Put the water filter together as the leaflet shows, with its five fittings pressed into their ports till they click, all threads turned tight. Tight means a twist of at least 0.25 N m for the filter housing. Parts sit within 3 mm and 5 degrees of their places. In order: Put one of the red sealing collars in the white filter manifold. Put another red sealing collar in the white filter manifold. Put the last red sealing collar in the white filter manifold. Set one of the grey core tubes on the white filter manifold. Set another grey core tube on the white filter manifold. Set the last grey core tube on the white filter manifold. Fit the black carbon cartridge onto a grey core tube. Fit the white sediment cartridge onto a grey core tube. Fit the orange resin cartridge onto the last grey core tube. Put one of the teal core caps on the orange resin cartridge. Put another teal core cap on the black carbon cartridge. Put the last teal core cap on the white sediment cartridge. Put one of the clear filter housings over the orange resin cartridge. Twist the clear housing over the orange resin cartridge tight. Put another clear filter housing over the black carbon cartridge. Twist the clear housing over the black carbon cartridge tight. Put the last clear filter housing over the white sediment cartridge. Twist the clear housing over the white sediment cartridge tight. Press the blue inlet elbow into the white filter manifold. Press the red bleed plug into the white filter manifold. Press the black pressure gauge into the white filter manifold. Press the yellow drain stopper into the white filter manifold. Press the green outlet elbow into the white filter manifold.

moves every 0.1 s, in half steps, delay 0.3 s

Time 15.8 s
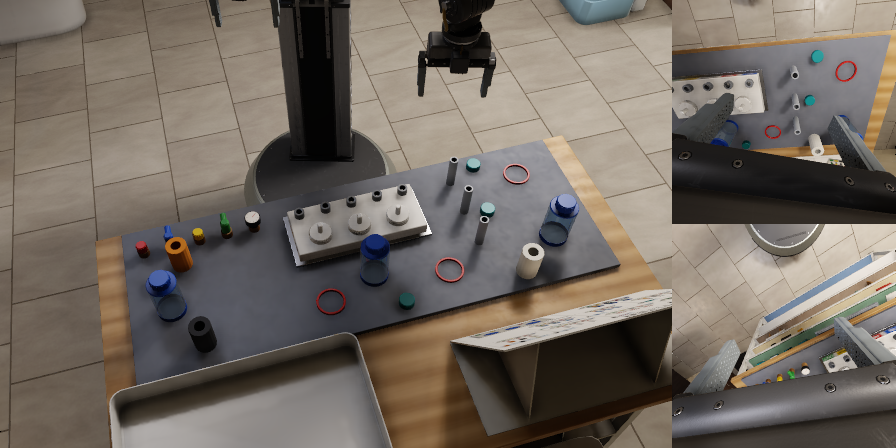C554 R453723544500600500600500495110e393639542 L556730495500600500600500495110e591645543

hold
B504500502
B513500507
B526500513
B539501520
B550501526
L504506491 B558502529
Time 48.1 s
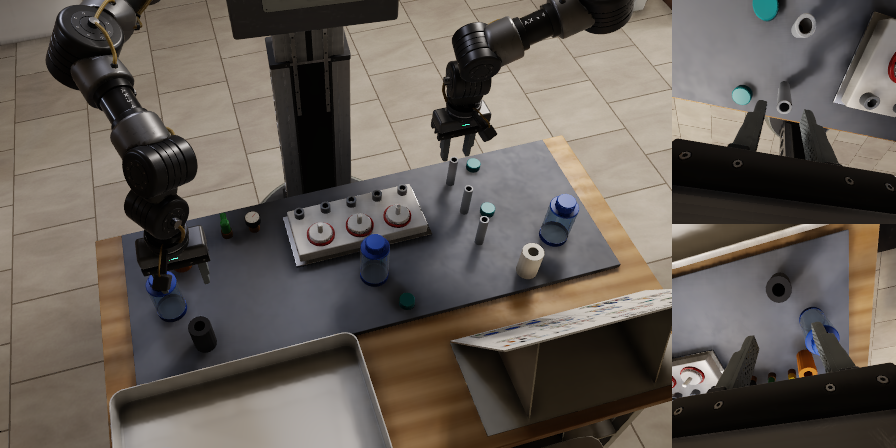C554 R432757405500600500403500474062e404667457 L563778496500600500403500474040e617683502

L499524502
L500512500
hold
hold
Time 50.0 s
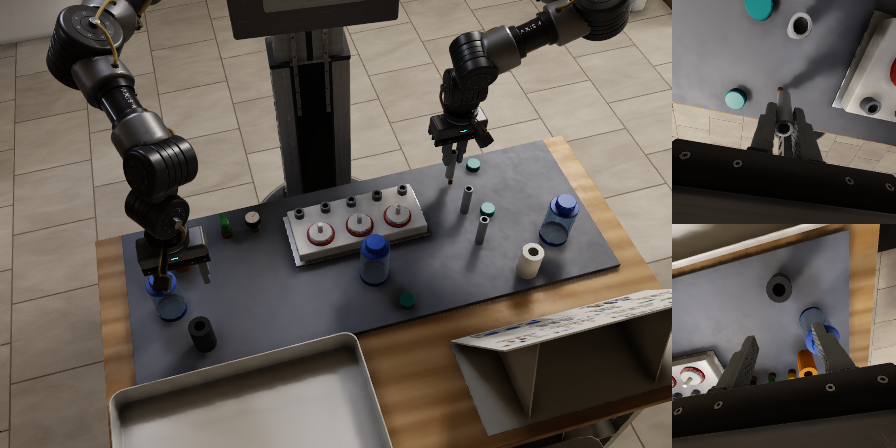C554 R432757406500600500403500474062e404667457 L560778494500600500404500474018e615684500

L404470445
L403474447e401462452
L403476447e396458459
L401478446e395466465
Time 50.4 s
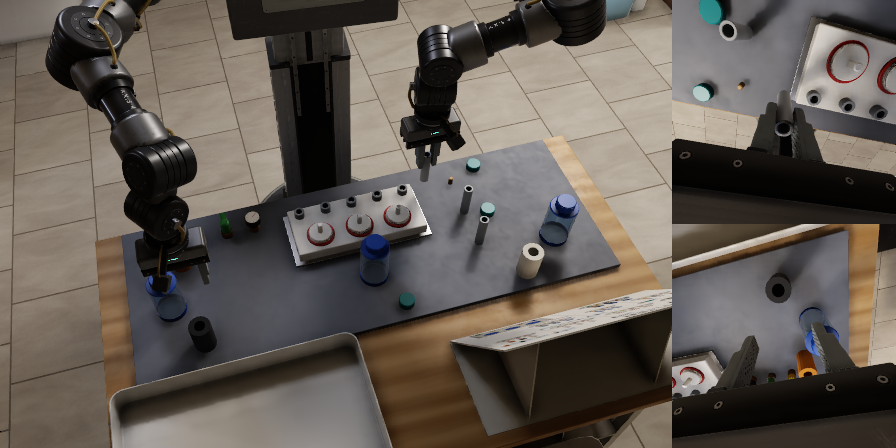C554 R431757405500600500403500474062e404667457 L541769483500600500403500474018e596675487

L401480446e401480472
L402482446
L404484445
L404486445
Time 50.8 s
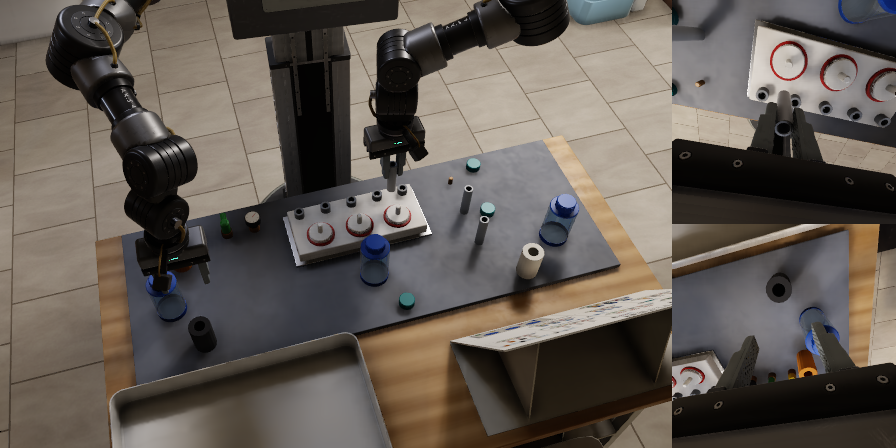C554 R431757405500600500403500474062e404667457 L522765473501600500404501474018e576669479

L401490446
L405496447
L414504451
L439512465
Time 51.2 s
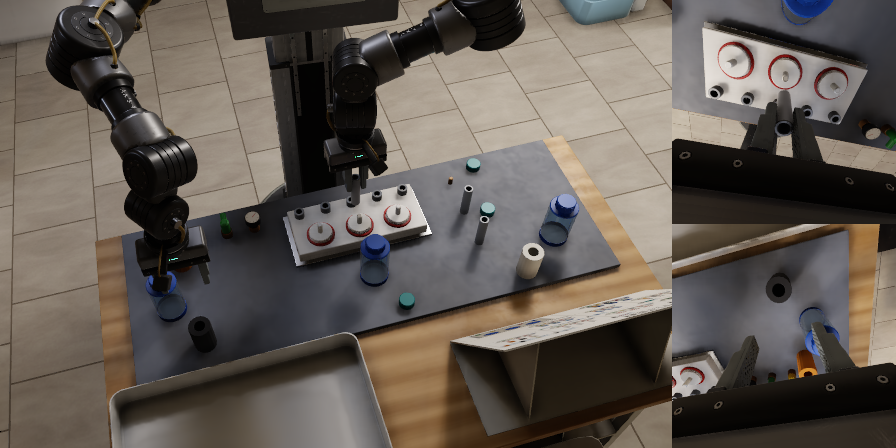C554 R432757405500600500403500474062e404667457 L503762462500600501403500474018e557668476

L464516478
L486512492
L497506497
hold
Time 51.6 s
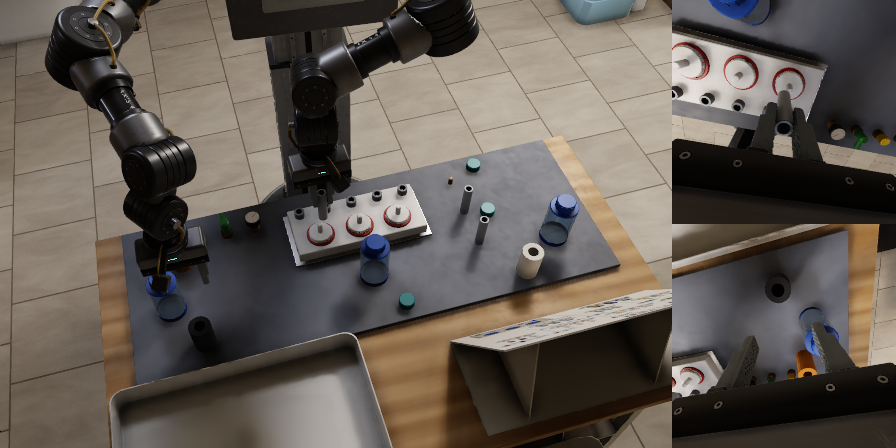C554 R431757405500600500403500474062e404667457 L491764455501600501403501474018e544670476

hold
hold
L499510502
L501520503
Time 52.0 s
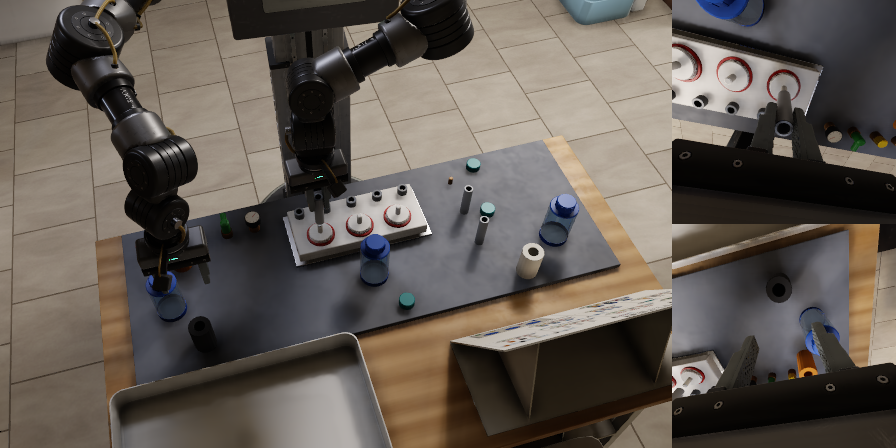C554 R432757405500600500403500474062e404667457 L490765454500600500403500474018e541672476

L501526503
L500520500
L499512502
hold
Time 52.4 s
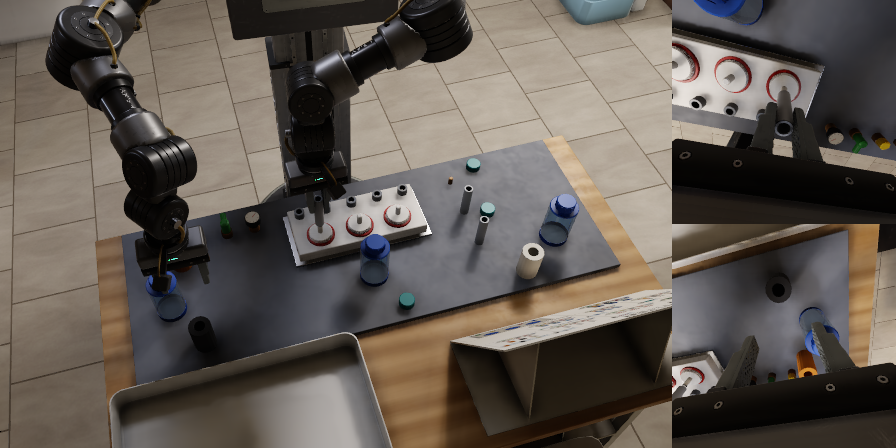C554 R431757405500600500403500474062e404667457 L490767454500600500403500474018e541673476

hold
hold
L500512500
L500524500
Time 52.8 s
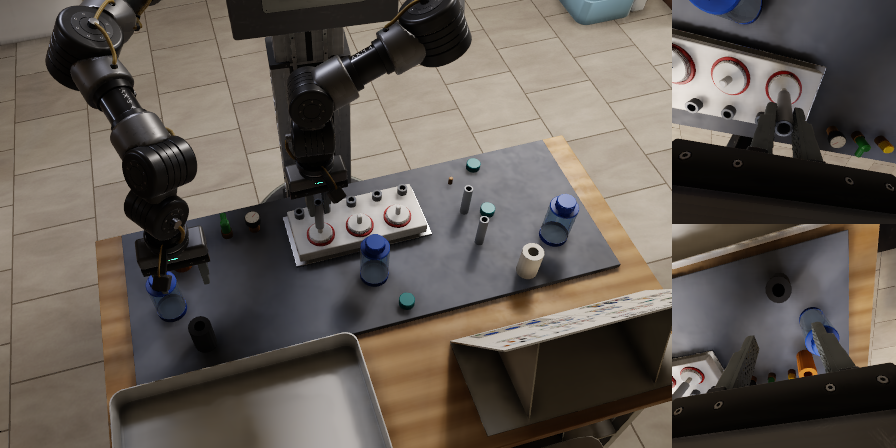C554 R431757405500600500403500474062e404667457 L489769454500600500403500474018e541675476

L500526500
L500518500
L500510500
hold
hold
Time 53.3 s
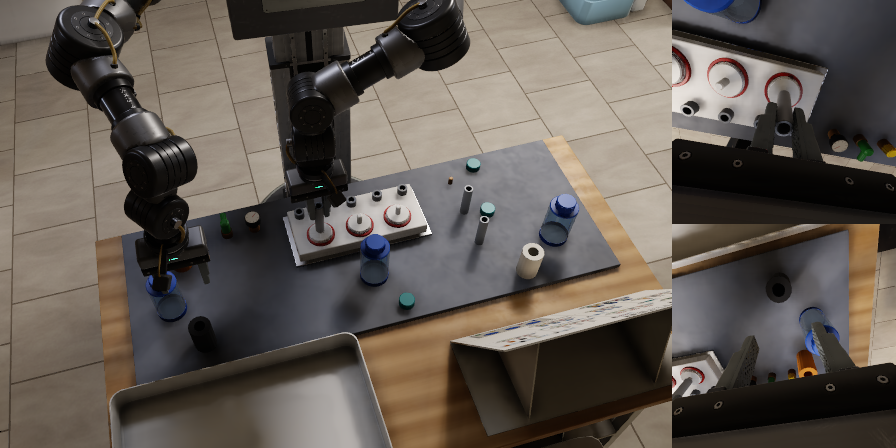C554 R431757405500600500403500474062e404667457 L489773454500600500403500474018e540678476

L502500501500500500516
hold
hold
hold
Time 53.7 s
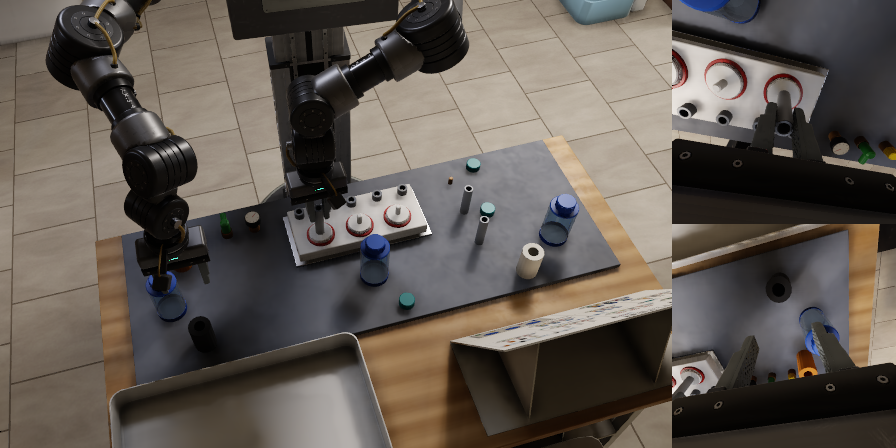C554 R431757405500600500403500474062e404667457 L489774454500600500403500474018e540679476

L499500502
hold
hold
hold
L500476500
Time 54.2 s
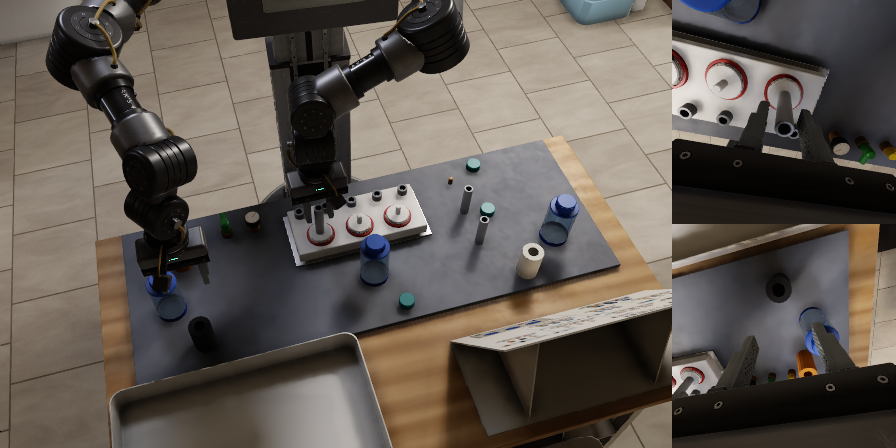C554 R431757405500600500403500474062e404667457 L489774454500600500403500474034e540679476

L500450500e505458502
L500430500
L505430502500500500506
L533448510
L567472516
